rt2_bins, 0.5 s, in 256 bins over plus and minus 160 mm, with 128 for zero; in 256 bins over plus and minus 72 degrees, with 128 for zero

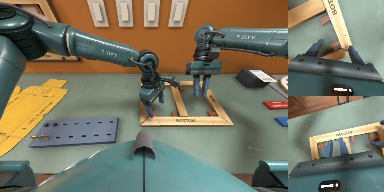R 379 -225 940, -59 -2 -80, -2 100 -1, 22. L 362 -55 868, -16 -22 -96, -82 58 1, 83. Base. Head 0 47. Camera 109 0 1215, 68 0 -73, 0 -100 0

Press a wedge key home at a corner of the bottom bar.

0 128 128 128 128 128 128 204 112 131 121 147 116 180 1 128 128 128 128 128
